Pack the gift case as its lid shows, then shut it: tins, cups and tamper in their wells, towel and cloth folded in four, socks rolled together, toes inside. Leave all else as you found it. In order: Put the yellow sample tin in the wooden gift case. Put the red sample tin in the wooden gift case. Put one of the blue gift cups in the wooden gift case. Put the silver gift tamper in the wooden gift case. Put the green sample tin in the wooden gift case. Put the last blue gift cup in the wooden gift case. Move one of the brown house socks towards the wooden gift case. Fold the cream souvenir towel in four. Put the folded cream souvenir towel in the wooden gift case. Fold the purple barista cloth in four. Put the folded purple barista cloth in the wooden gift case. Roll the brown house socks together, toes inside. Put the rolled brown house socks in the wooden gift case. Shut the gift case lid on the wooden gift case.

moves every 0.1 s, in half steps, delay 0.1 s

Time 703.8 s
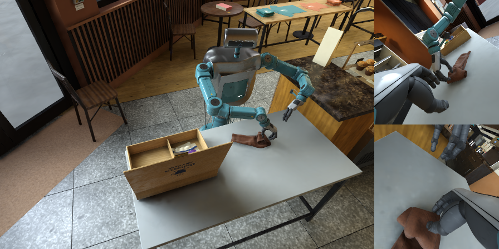C544 R631780502491600502598509484029t515525624i521569625m504570625e540724515 L664758525479595478565531569045t515483624i521423625m504423625e710733619

R498522501
R501516502e500502500
R500512500
hold
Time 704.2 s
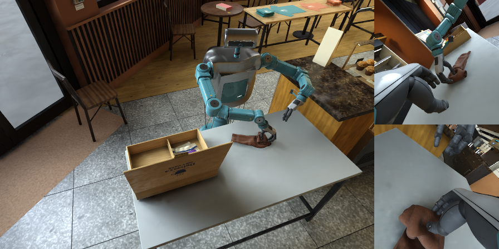C544 R630784502493600501598507484030t515525624i521569625m504569625e539726516 L664758525479595478565531569045t515483624i521423625m504423625e710733619

hold
hold
Rt500499501
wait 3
R498502501501500502500t500504500i500498500m500497500
R496502502502500504500t500506500i500495500m500495500
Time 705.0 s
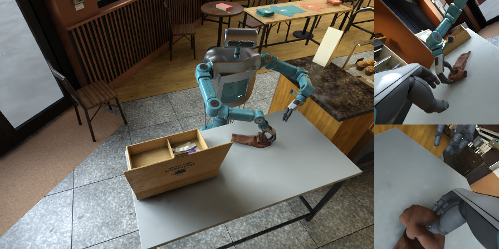C544 R630785502493600501598507484030t515524625i521569625m504569625e539726516 L664758525479595478565531569045t515483624i521423625m504423625e710733619

R494502500502500506500t500506500m500495500
R494502500501500508500t500506500i500495500m500495500
R494502500501500508500t500506500i500495500m500495500
R494502500t500506500i500495500m500495500
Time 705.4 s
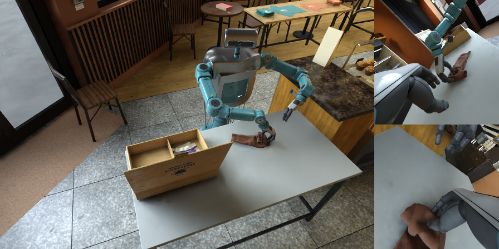C544 R629784502488599502598512484018t515531625i521564625m504563625e540725516 L664758525479595478565531569045t515483624i521423625m504423625e710733619

R494502500501500502500t500506500i500494500m500495500
R492502501t500507500i500494500m500494500
R492500501499500498500t500507499i500493499m500494499
R490500502500500494500t500508499i500493499m500494499
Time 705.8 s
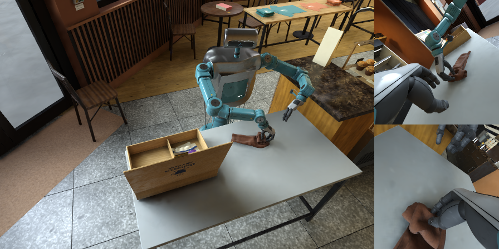C544 R628784503487599502598513484007t515536626i521559626m504558626e540725516 L664758525479595478565531569045t515483624i521423625m504423625e710733619

R492502501498500490500t500509499i500493499m500494499
R494502500497500488500i500494499
R494502500498500486500t500503499i500493499m500494500
R494504500499500487500i499497499m500493499
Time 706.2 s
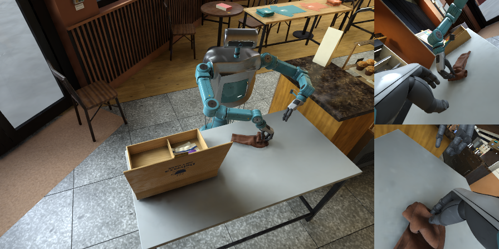C544 R627784503495600500599505484001t515539626i522555626m504555626e536726515 L664758525479595478565531569045t515483624i521423625m504423625e710733619

R496504500499500492500i499498499m500492499
Rt501512496i499493497m500496497
Rt501519494i499488496m501495496
Rt502525491i499485494m501493495
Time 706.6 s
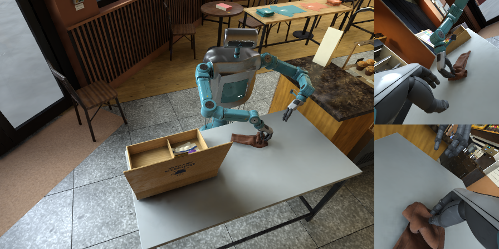C544 R627784503500600500599500484000t515538626i521553626m504552627e532728515 L664758525479595478565531569045t515483624i521423625m504423625e710733619

hold
hold
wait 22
R500502500499500498500
R498496501499500487500
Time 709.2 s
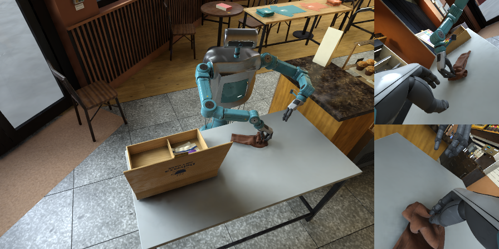C544 R627784503500600500599500484000t515539626i523552626m504552626e532728515 L664758525479595478565531569045t515483624i521423625m504423625e710733619

R498490501497500477500
R497486499495500472500
R498484501494500470500
R500486500495500467500
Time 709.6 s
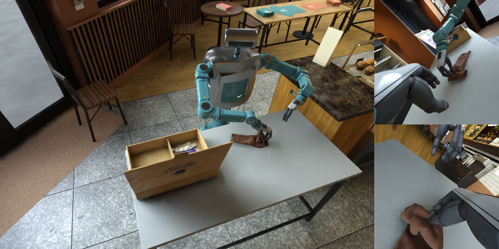C544 R627782503514599497598486484000t515539625i523552626m504552626e525731516 L664758525479595478565531569045t515483624i521423625m504423625e710733619

R502486499495500467500
R502486499494500466500
R504484498494500464500
R506486498494500464500
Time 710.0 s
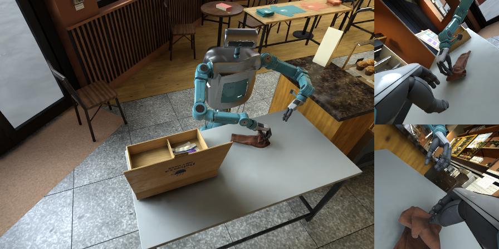C544 R628778503537592494591462485000t515540625i523552626m504552626e517737518 L664758525479595478565531569045t515483624i521423625m504423625e710733619

R506488500494500464500
R506492500494500466500
R504494500494500466500
R498496501495500467500
